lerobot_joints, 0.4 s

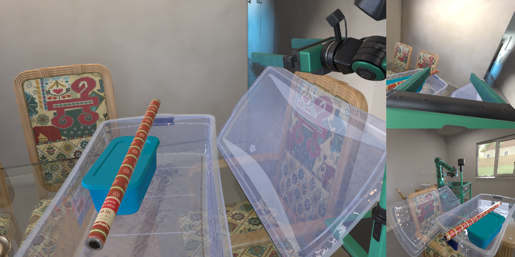R joints -74 -10 32 142 81 4 -143, 509 283 464, 94 34 -7, 35 -93 11, 128. Camera -355 660 655, 91 -15 -40, -19 -98 -6
{"j1.pos": -74.2, "j2.pos": -10.1, "j3.pos": 32.2, "j4.pos": 141.7, "j5.pos": 81.1, "j6.pos": 3.7, "j7.pos": -143.1, "grip.pos": 100}

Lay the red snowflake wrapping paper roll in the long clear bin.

{"j1.pos": -68.2, "j2.pos": -0.4, "j3.pos": 28.9, "j4.pos": 137.7, "j5.pos": 78.5, "j6.pos": -7.0, "j7.pos": -140.2, "grip.pos": 100}
